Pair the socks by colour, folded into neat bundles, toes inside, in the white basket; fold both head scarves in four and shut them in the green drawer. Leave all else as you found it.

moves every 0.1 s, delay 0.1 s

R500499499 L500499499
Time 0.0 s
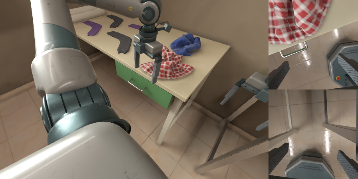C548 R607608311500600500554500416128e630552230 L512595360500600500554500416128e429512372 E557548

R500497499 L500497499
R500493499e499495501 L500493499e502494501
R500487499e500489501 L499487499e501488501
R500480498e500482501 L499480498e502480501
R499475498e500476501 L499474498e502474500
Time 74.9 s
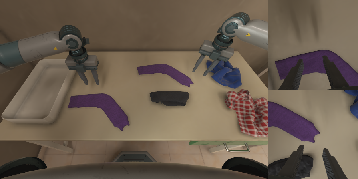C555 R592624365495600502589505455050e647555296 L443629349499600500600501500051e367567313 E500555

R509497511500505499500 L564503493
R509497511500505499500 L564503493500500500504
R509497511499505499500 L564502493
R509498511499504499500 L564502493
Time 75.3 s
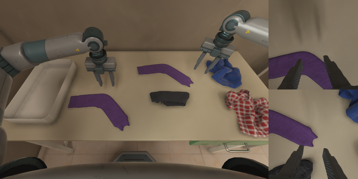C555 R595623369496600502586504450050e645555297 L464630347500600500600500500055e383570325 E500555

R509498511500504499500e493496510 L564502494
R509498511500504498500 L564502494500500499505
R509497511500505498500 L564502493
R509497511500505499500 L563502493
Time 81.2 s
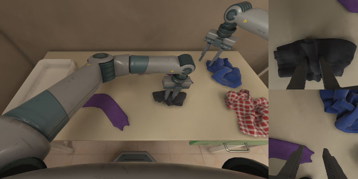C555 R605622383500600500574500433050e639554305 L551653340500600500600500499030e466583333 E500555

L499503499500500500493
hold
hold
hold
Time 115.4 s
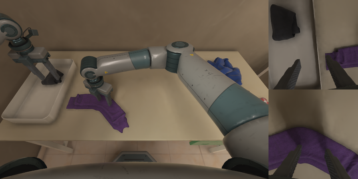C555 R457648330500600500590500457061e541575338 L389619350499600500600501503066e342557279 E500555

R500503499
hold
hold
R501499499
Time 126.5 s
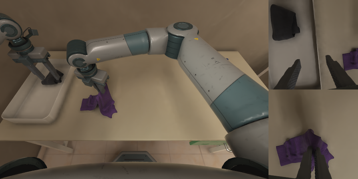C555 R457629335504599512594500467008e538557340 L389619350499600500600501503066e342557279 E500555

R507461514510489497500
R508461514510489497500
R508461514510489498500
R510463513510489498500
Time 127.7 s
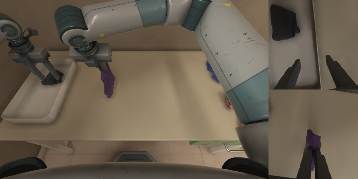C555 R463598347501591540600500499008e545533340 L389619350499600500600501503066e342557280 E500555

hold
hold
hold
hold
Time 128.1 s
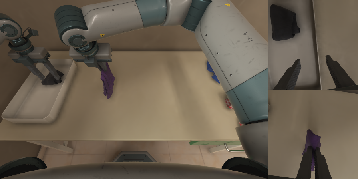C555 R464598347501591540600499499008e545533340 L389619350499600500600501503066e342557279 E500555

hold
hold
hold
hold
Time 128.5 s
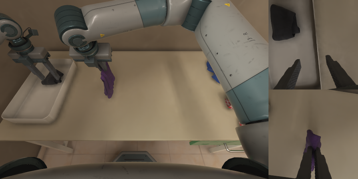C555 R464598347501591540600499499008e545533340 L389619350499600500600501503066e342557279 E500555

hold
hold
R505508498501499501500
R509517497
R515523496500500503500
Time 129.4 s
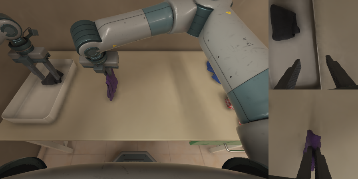C555 R469606346497591540600503499008e552539341 L389619350499600500600501503066e342557279 E500555

R528526497497503509500
R530528497496504511500
R532529497496504511500
R533530497496504512500
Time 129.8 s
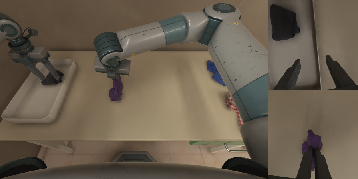C555 R477615346490592538599512495008e565547342 L389618350499600500600501503066e342557279 E500555

R534530497496504513500
R535529498496505513500
R536529498496505514500
R536529497496505514500
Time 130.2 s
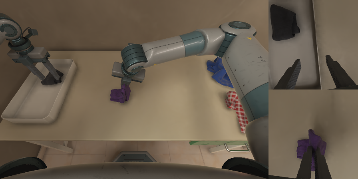C555 R487625345479592534596525490008e584559339 L389618350499600500600501503066e342557279 E500555

R536529497495505515500
R535528497495505515500
R535527498495505515500
R533526497496505515500
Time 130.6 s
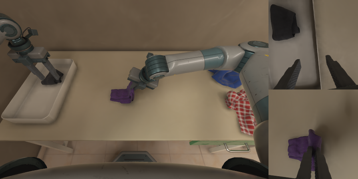C555 R498634345467589531590540483008e605570329 L389618350499600500600501503066e342557279 E500555

R531524497496505514500
R529522498496505514500
R528522498496505514500
R530523498496505515500e543512455
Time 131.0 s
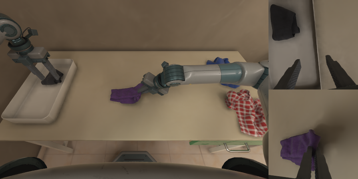C555 R508643344454584529582553476008e623579316 L389618350499600500600501503066e341557279 E500555

R531523498496505515500
R524517498497504511500
hold
R505503499499501503500
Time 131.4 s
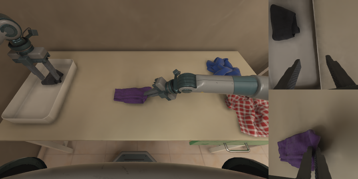C555 R517650344443578528571563469008e636583302 L388619350499600500600501503066e341557279 E500555

hold
hold
hold
hold
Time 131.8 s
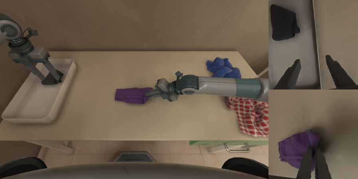C555 R518651344442576528569565468008e637583300 L389619350499600500600501503066e342557279 E500555

R501498499500500500503
R500498499500500500514
R500497499
R500497499500500500503
R503493498
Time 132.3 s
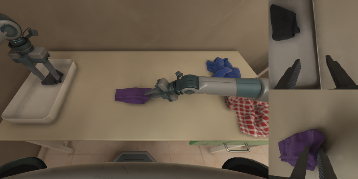C555 R518651344442576527569565468022e637583300 L388619350499600500600501503066e342557279 E500555

R507490496500501500503
R509487495
R510486494
R510485494
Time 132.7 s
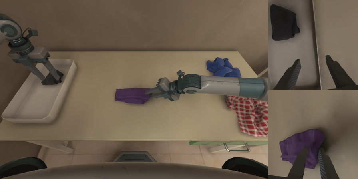C555 R520648343442576528569564467028e639581299 L388619350499600500600501503066e342557279 E500555

R511484494500500500504
R512483493
R512482494499499499504
R512481496498497495500
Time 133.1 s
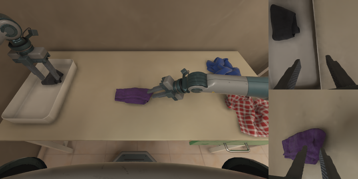C555 R523644342442576528569565467032e642578297 L388619350499600500600501504066e341557279 E500555

R512479498497494491505
R512479500496493487500e492468521
R512478501495492486504e489465524
R511478501494491485500
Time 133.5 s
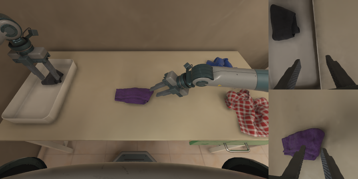C555 R527637341447581523575558469041e643570299 L388619350499600500600501503066e341557280 E500555

R512478500494491485505
R512478500494491485500
R512479500495492486500
R508484499496494490500
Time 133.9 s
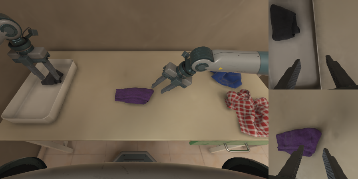C555 R531630341459590513586543473050e639559306 L389618350499600500600501503066e342557279 E500555

hold
R502496499
hold
hold
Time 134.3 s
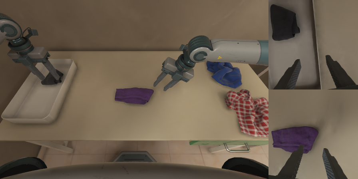C555 R533627341467594508591534477050e636555310 L389618350499600500600501503066e342557279 E500555

hold
R511497500500499498500 L520502498500501500500
R521494502500498497500 L539504497
R530491504500497495500 L555507496
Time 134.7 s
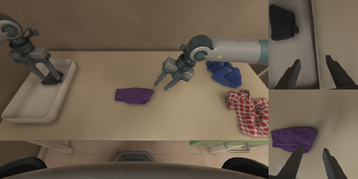C555 R534626342468594508592533477050e636555310 L391619350499600500600501503066e342557280 E500555

R533491504500496495500 L561507496500501500500
R534490504499496495500 L562507496
R533491504499496495500 L562508496500501499500
R533491504499497494500 L562508496e528510539
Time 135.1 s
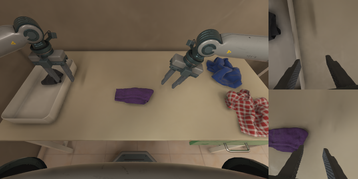C555 R544623343473596506594528481050e640552305 L410621349499600500600501502066e347561290 E500555

R533491504499497494500 L562508496500501499500e531510540
R533490504499496494500 L562508496500502499500e533509540
R533491503499496494500 L562508496
R533490504499496494500e509490489 L562508496
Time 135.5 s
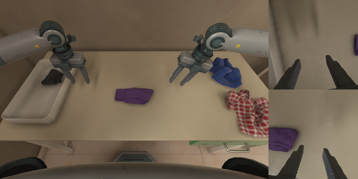C555 R555621345478598504596522484050e643549301 L430625348500600499600500501066e356564302 E500555

R533490504500497494500 L562507496501501500500
R533490504500496494500 L561508496
R532491504499496494500 L561508495500502499500
R533491504499496494500 L561508496
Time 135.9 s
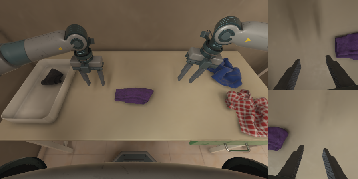C555 R565618346485599503598516488050e646546297 L450627347499600500600501500066e369567315 E500555

R532491503499497494500 L561508496
R532490504499497495500 L561508496
R531490503499497495500 L561509496501501500500
R526492503500496495500 L559514496
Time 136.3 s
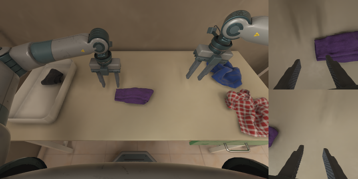C555 R576615348490600501599510492050e648545294 L469630346500600499600500498066e385571326 E500555

R520493502500496494500 L558520495
R516494502500497494500 L556524495
R513495501500497495500e498493502 L552527495
R510496501500498496500e499493501 L538527496
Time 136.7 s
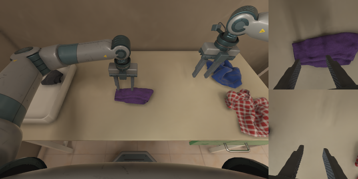C555 R583613349496600500600504496050e649544292 L488637345499600500600501498066e403576333 E500555

R508496500500498497500e499495501 L522527497
R505497500500498498500e499500502 L510527499
R504497500500498498500e499501502 L505525499
Re499501502 L502518499
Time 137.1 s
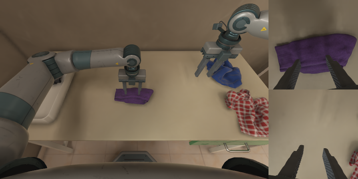C555 R585612349499600500600501498050e649542292 L496645344499600500600501498066e412582334 E500555

hold
L500503499
hold
hold
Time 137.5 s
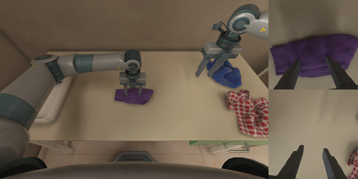C555 R586613350500600500600500499050e649543292 L497650344500600500600500498066e413585333 E500555

hold
hold
R498498499 L498499499
R497498499 L497499500
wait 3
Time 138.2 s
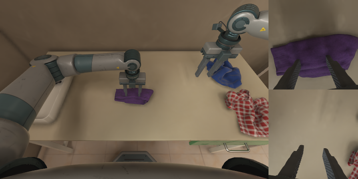C555 R586613350500600500600500499050e649543292 L496650344500600500600500498066e412585333 E500555

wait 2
L499501499
L499503499
L499504499
L499504499
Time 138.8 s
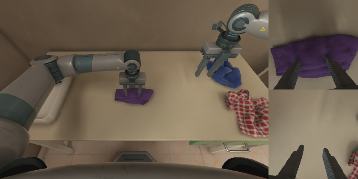C555 R586613350500600500600500499050e649543292 L496651344500600500600500498066e412585333 E500555

L499504499
L499505499
L499505499
L499505499
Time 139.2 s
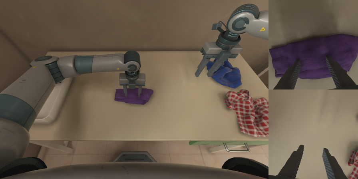C555 R586613350500600500600500499050e649543292 L496652344500600500600500498066e412586333 E500555

L499504499
L499504499500500500490
L499503499500500500490
L499502499500500500490
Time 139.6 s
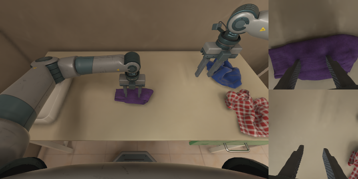C555 R586613350500600500600500499050e649543292 L496653344500600500600500498056e412587333 E500555

R499499499 L499502499
L499503499500500500491
hold
hold
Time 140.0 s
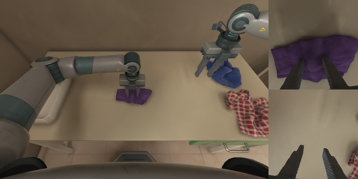C555 R586613350500600500600500499050e649543292 L496654344500600500600500497048e412587333 E500555

hold
L499503499500500500492
hold
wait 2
L499503499500500500490
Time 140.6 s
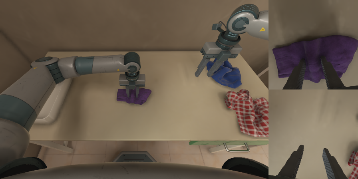C555 R586613350500600500600500499050e649543292 L496654344500600500600500497040e412587333 E500555

L499503499500500500490
hold
hold
L499502498500500500492
hold
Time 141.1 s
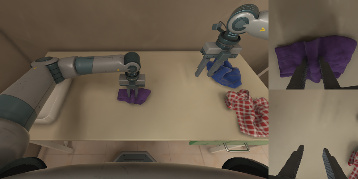C555 R586613350500600500600500499050e649543292 L496654345500600500600500497028e412587333 E500555

L499503499
hold
L499503499500500500490
L499503498500500500490
hold
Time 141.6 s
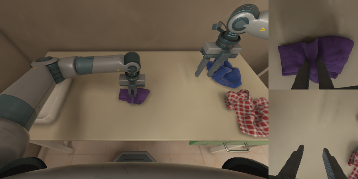C555 R586613350500600500600500499050e649543292 L496653345500600500600500497017e412587333 E500555

hold
L499503499499500500491
hold
hold
hold
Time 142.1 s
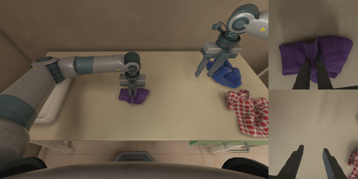C555 R586613350500600500600500499050e649543292 L496653344500600500600500497014e412587333 E500555

L499503498500500500493
hold
hold
hold
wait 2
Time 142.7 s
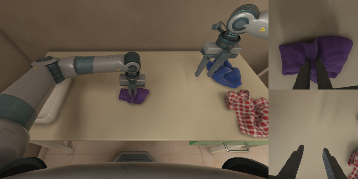C555 R586613350500600500600500499050e649543292 L496653344500600500600500497014e412587333 E500555

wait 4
L499495499500499499500
L499490499
L499485499500498499500
L499482499
L498476499500497500500
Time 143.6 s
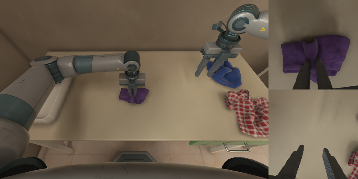C555 R586613350500600500600500499050e649543292 L496652344500600500600500498014e412586333 E500555

L496471499500495500500
L495467499500494500500
L495466499499494500500
L495465499500494500500
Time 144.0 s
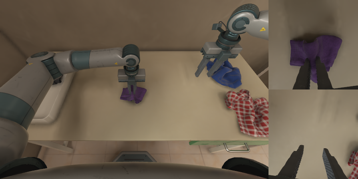C555 R586613349500600500600500499050e649543292 L496643344500600500600500503014e411581334 E500555

L494466499500493500500
L487467500500490500500
L479469501500488500500e481477500
L472470501499486500500e473471498
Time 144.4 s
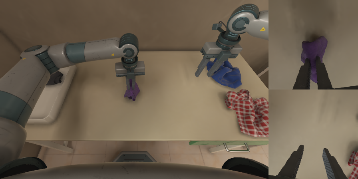C555 R586613349500600500600500499050e649543292 L494632344500600500599500510014e409575335 E500555

L469470502500485500500e470471496
L469470502499484500500e471475494
L469470502500484500500
L469470502500484500500
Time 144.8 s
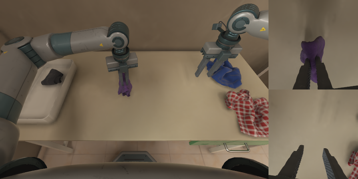C555 R586613349500600500600500499050e649543292 L485623345501600500597499526014e401566334 E500555

L467471502500483500500
L462476502500481500500e467473487
L455481503499479500500e460472482
L450485503500478500500
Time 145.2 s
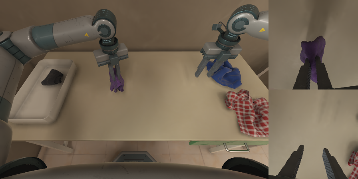C555 R586613349500600500600500499050e649543292 L474614346501600500590499543013e391560331 E500555

L448487502499477500500
L448487502500476500500
L451488503500477500500
L464491502500484500500
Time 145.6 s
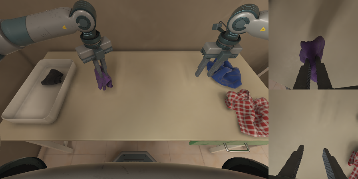C555 R586612350500600500600500499050e649543292 L459609347501600500577500564013e377554323 E500555

hold
L492498499500496501500
hold
hold
